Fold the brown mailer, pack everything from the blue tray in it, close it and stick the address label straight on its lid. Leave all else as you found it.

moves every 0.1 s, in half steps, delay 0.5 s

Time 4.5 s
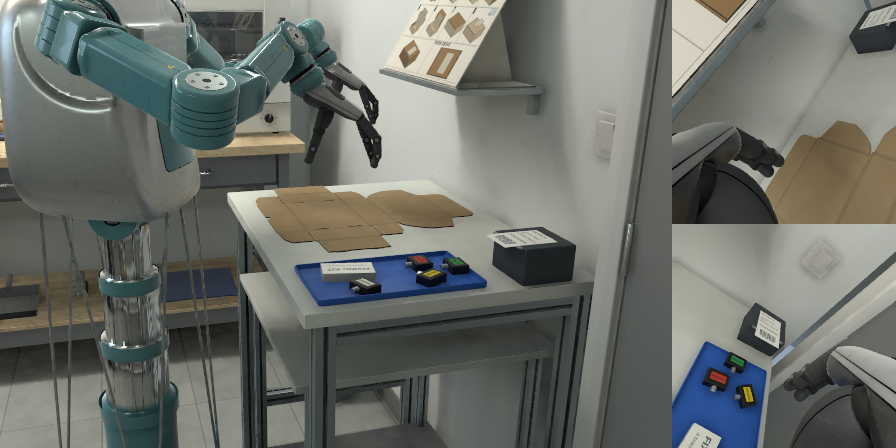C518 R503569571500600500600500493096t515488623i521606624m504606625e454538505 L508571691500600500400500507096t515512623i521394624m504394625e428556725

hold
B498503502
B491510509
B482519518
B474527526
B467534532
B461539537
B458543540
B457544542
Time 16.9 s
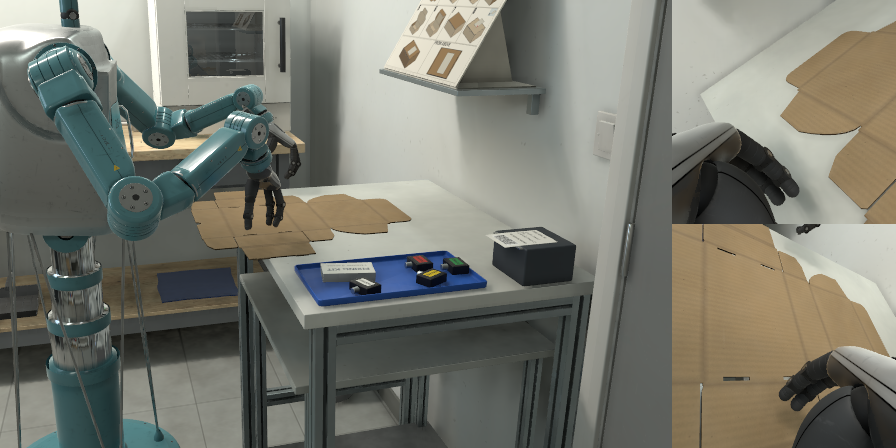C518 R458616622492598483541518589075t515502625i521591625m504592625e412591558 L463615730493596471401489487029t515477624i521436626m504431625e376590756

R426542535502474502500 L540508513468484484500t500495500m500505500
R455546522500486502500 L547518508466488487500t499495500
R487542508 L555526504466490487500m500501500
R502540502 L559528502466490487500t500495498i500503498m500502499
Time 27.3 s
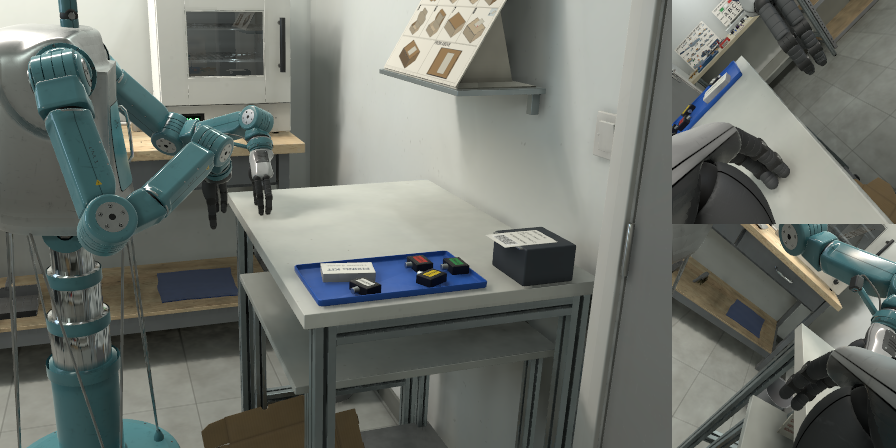C518 R436617642500600507497493600077t515501624i521594625m504593625e403599562 L453625686501600500471500596071t515497625i521410625m504411625e388592741

Lt500495500i500503500
Li500502500m500500501
Lt500496500i500501500
Lm500499501
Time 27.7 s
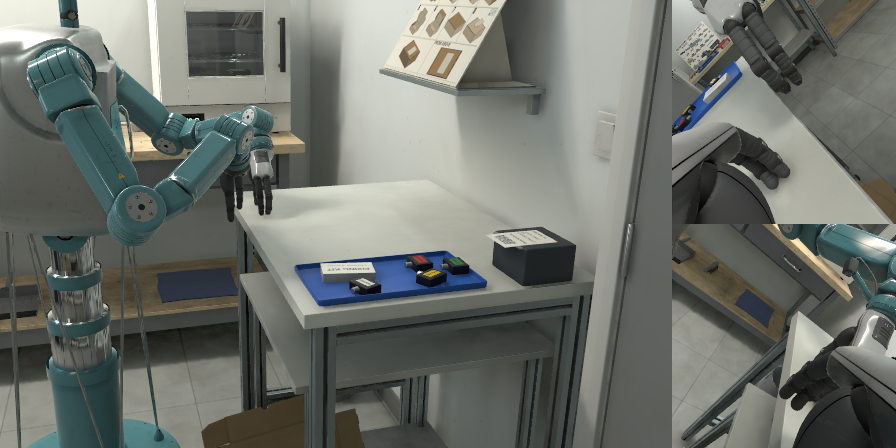C518 R443616644500600501495499600077t515501624i521594625m504593625e410597567 L454626686501600500471500596071t515497624i521411625m504412625e388592741

R504502501 Lt500497501
hold
R504502501
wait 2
R498502484496500499500 L499498504i500500501
R491504463492502499500 L493478505
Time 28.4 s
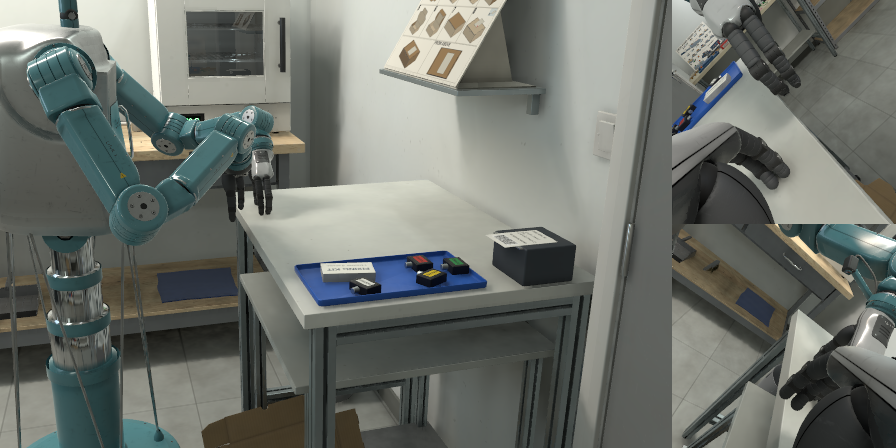C518 R443616645500600500495500600077t515501624i521594625m504593625e411597568 L454626686501600500471501596072t516498624i521411625m505412625e388592741

R484504442490502499500 L465464507505498503500t499500500i500499500m500499500
R478504426486504500500 L431464510511494505500
R477504420484504500500e472482443 L407478511513492506500
R479506420484504500500e470480444 L397488512515492506500t500501500
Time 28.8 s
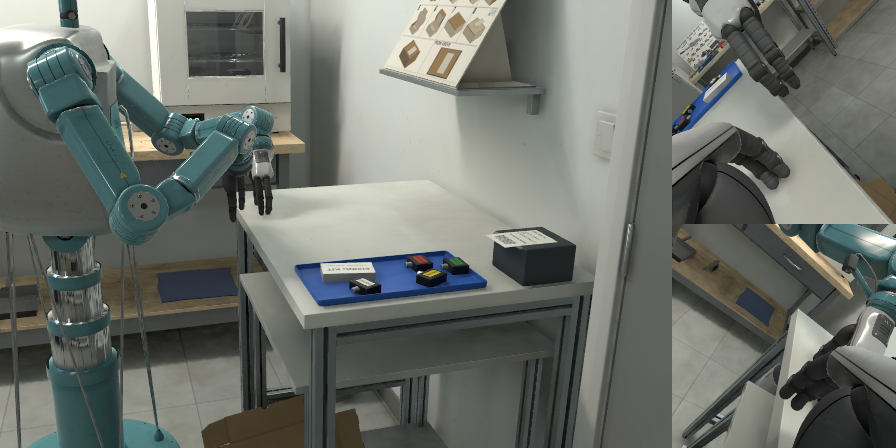C518 R443617644500600500495500600077t515501624i521594625m504593625e411597568 L454625686501600500471500596071t515497625i521411625m504411625e388592741

R478506418482504501500e470472442 L391494513515492508500
R479506420482502501500e470468444 L393494513515492508500
R483506436486502500500 L413496510513494506500
R488504455490502501500 L436498507509496505500
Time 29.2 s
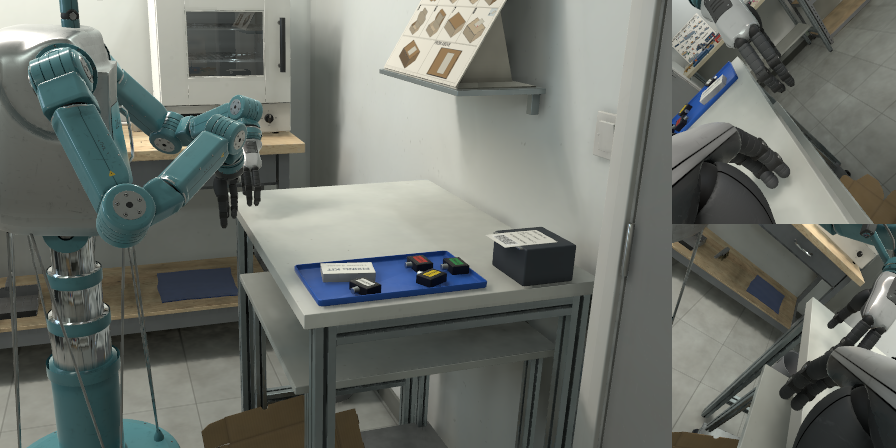C518 R439617629500599490498510599077t515501624i521594625m504593625e405593556 L441619688498600506468493594071t515496625i521410625m504410625e382593747

R495502477 L468500504505498503500
R499502492498500500500 L490500501
hold
R500500500 L500500500500500502500
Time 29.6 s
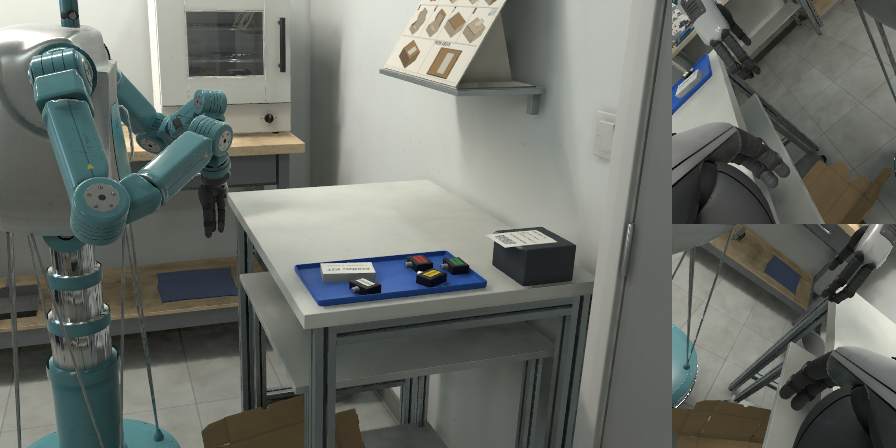C518 R435618613500598479500521598077t515501624i521594625m504593625e400589546 L421617691494599516463483591072t515496625i521410625m504410625e374594753

hold
hold
hold
hold
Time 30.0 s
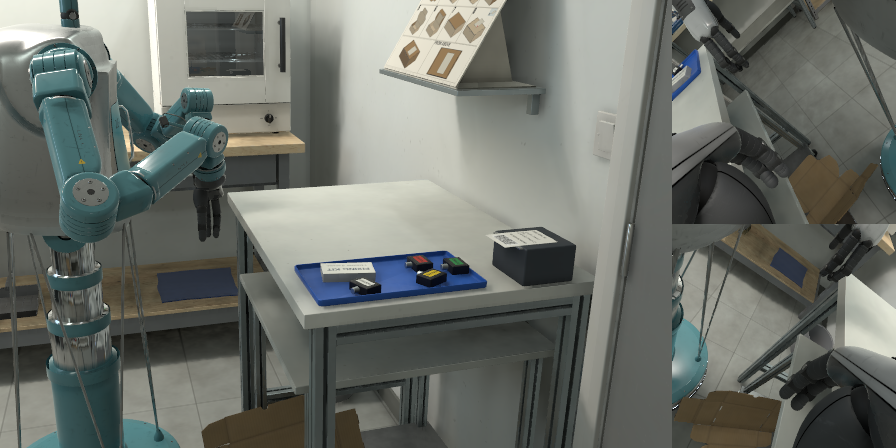C518 R434619609500597476500524597077t515501624i521594625m504593625e397586542 L415617692493598519462480590072t515496625i521410625m504410625e370594755

R498500500
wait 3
B497501501
B487506505
B472512509
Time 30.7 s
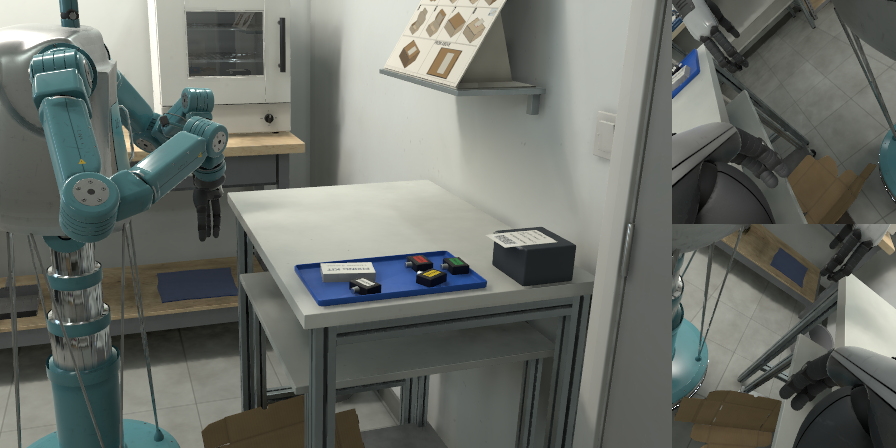C518 R434619609500597476500524597077t515501624i521594625m504593625e397586542 L415617692492598519462479590072t515496625i521410625m504410625e370594755

B460518513
B452521516
B450522517
B452521517
B459518514
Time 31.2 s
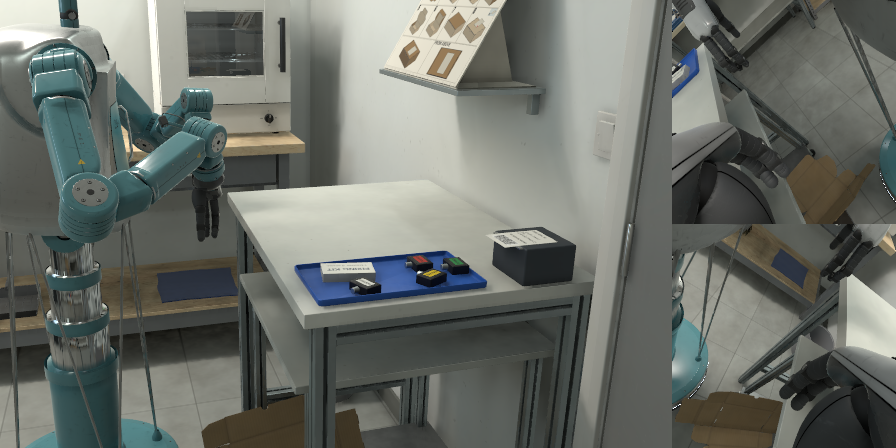C518 R432619610499597476500524597077t515501624i521594625m504593625e396586542 L413617693491598519462479590072t515496625i521410625m504410625e367594756

B471513510
B485507505
hold
hold
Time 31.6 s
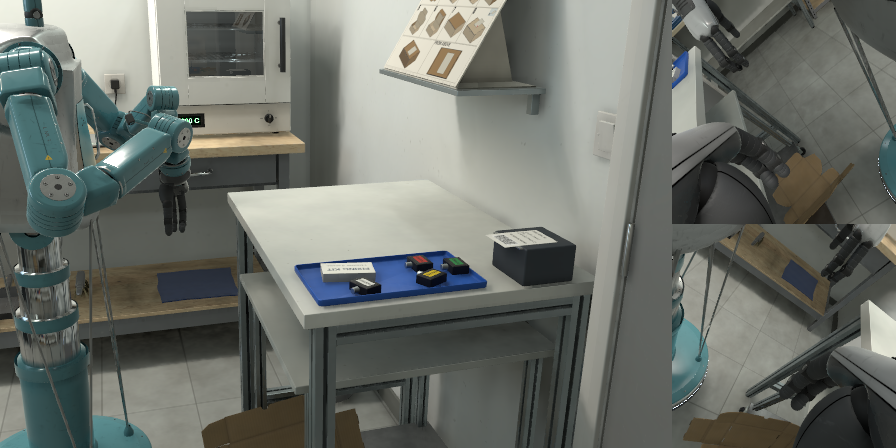C518 R411619618501597476495524597077t515501624i521594625m504593625e379586549 L389617700491598518458479588072t515496625i521410625m504410625e341594760

hold
hold
hold
hold
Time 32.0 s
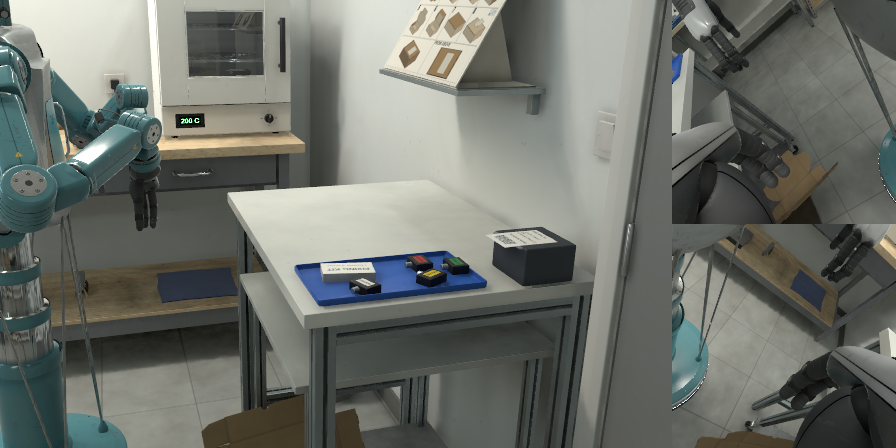C518 R397618623502597476492524597077t515501624i521594625m504593625e367586552 L371617704491598518455480587072t515496625i521410625m504410625e322594763

hold
R506516513499494494500t500506500i500494500m500494500 L498518512493494495500
R514536526498486486500t500512500i500488500m500489500 L494540529486486490500
R522556543499476480500t500512500i500487500m500488500 L491564548479476483500
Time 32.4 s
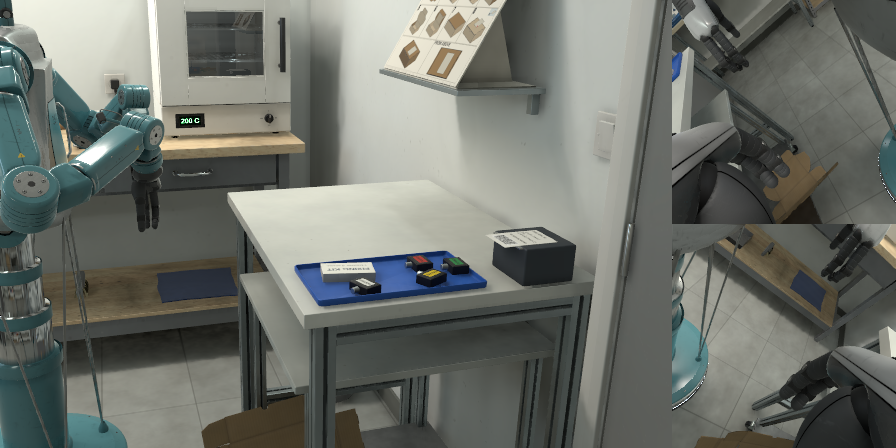C518 R398619622502597476492524597077t515501624i521594625m504593625e368586552 L373617704490598518455479587072t515496625i521410625m504410625e323594763

R530570554498470474500t500504500i500498500m500499500 L488580560476470475500
R530576558498468470500t501513499i500492500m500496500 L485588565474468473500
R530578558500466468500t500503500i500497500 L485590565472468474500
R532580558500466470500t500508500i500493500m500495500 L487592564472468474500
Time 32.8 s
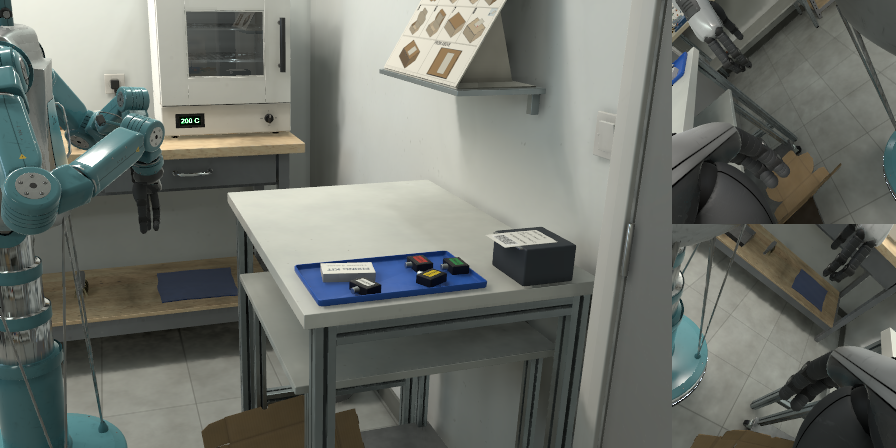C518 R399621624505597476490525596072t515503624i521590625m504590625e368586553 L372620705492599515452483586072t515496625i521410625m504410625e320594764

R534580558500466470500t499497500i500501500m500498500 L487588562474470473500
R534580558498466468500 L489572554479474479500e462482501
R530578556498468470500t500496500i500502500 L492554544486480484500e479494497
R525562547501474476500 L495530525493488491500e491500495
